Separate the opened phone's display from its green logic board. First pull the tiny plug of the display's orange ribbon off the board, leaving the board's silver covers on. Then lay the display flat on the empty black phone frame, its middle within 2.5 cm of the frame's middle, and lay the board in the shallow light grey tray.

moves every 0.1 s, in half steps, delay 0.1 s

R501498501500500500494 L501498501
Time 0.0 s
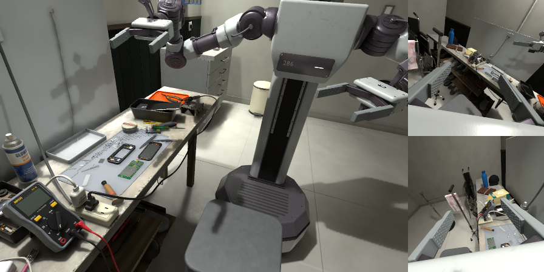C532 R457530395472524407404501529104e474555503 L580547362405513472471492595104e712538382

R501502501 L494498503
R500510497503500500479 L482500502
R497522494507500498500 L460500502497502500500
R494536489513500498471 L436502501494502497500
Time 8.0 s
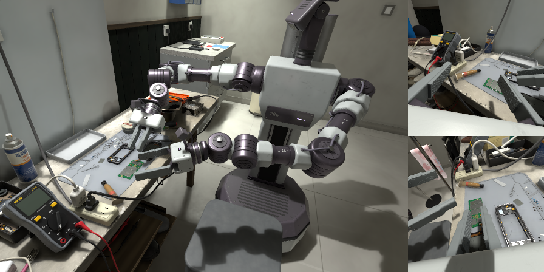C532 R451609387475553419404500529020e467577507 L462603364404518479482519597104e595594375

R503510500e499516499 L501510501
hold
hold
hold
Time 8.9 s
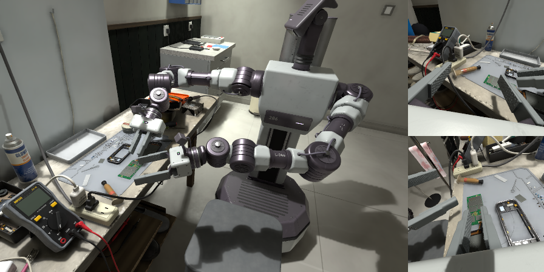C532 R451614387475553419404500529020e467582507 L460608365404518479482519597104e593598376

R500526503 L474540511
R503520503 L486536506497498497500
R504512501 L497528503497498497500
R503506500 L501524501
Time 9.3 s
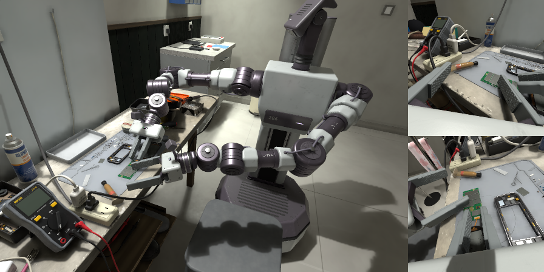C532 R450620387476553419404501528020e467584508 L455615367404518478482519596104e587600382

R500508500 L501524501497500494500
hold
hold
R500508500503500500490
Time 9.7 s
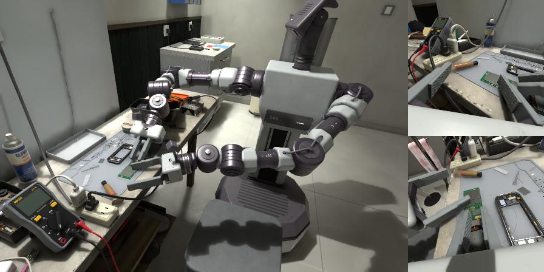C532 R451620387476553418404500528020e467584508 L454615367404517477481519596103e587601383

R500506500503500500490
R501508501501500499490
R500506503501500499493
R504506501501498499494
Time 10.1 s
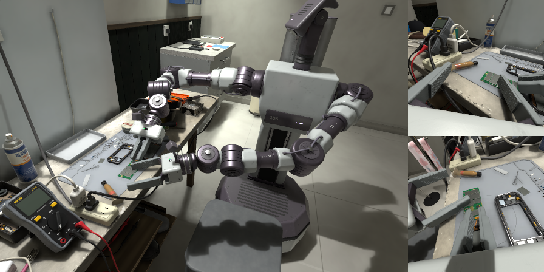C532 R451620387476553419404500528012e467584508 L454615367404516478481518596103e587601383

R504506501503498500494
R504506501501500499494
hold
hold
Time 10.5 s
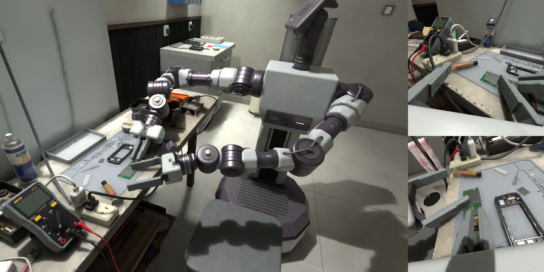C532 R451621387476553419404500528011e467584508 L454615367404516478481518596103e587601383

R503504500 L501534501492498488500
R503502500 L500546503491498483500
R503498500 L500554503489498482500
R503496500 L501560501489498482500
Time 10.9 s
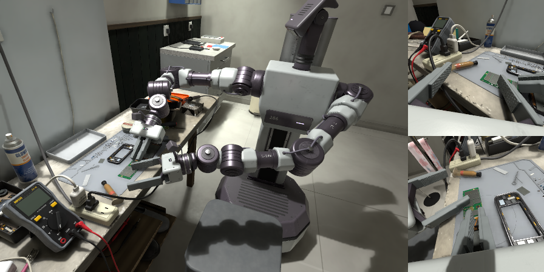C532 R451621387476553419404500529011e467583508 L454615367404516477480519596102e587601384

R503492500 L500560500
R503490500500498500500 L500560500
R503486497
R503484497
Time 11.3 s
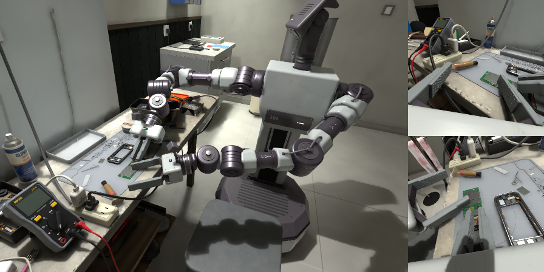C532 R451621387476554419404500528011e467583507 L455615367404515477479517596102e587602384

R501484499
R499494499
R497494497
R497494497 L500556500
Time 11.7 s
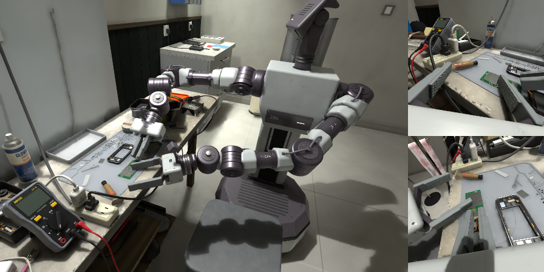C532 R451618387476553419404500528011e467583507 L455616367404514476479517596102e586602384

L500544500489500479500
L500530500491502483500
L500526500
hold
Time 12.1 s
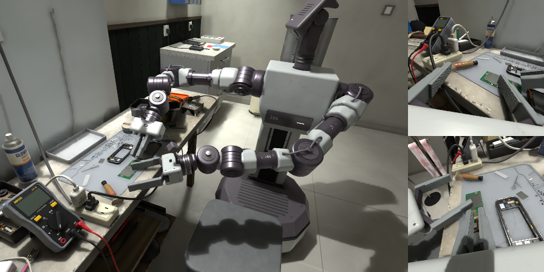C532 R451617387476553419404500528011e467582507 L454616367404515477479516596103e587602384

hold
L501528501491500486500
hold
hold
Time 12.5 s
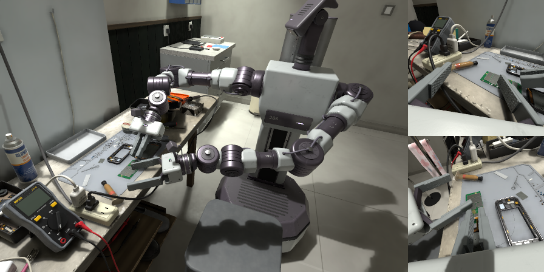C532 R451617387476553419404500528011e467582507 L454615367404516477480518596103e587601383

hold
R499504499
hold
hold
hold
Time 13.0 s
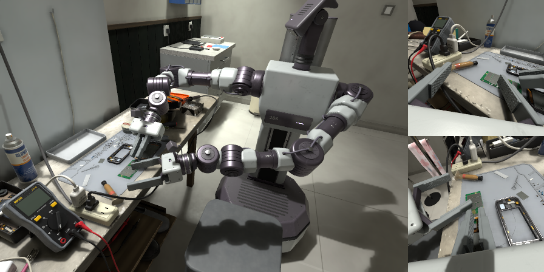C532 R451617387476553419404500528011e467582507 L454615367404516477480518596103e587601383

R495506506 L501518499494500489500
R491510510501502499500 L504504498495502490500
R493514510504502498500 L514482497495502493500
R500510506504500498510 L528460493497502497500
R504506501503500500508 L552446491500500497500
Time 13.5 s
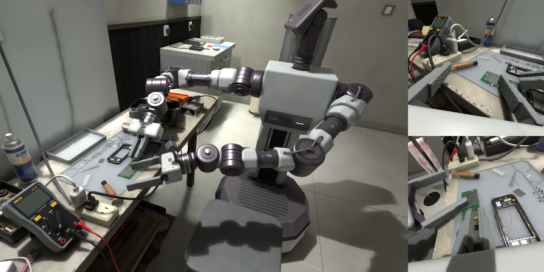C532 R449620388476555420404501529011e467583507 L455615367404518478481518597104e588600382

R504502501503500500500 L568448494503500494500
L572460507506498484500
R503502503503500500505 L570472518512498475500
R503498506507500498500 L568478533514496470500
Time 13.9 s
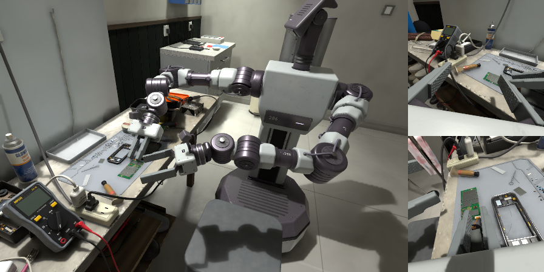C532 R449620388476556421404500529019e467583507 L466605366405523478482517597104e598596372

R505494510511500497513 L571482538517496467500
R509486514521500495500 L571482541517494464500
R515484522528498493515 L571480541517494464500
R519484526532498492500 L570480542517496464500e471420508
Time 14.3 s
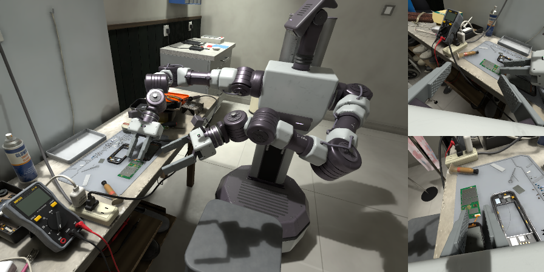C532 R450619390478563425404500528034e465579504 L480601373413545479482511598104e600588368

R522490529534496490514 L573482542520496464500e479400505
R525494529535496491500 L570482540517494464500e485382508
R527494530534496493513 L567484537516494465500e493390510
R528494531532496492500 L554486530513494474500e495418512
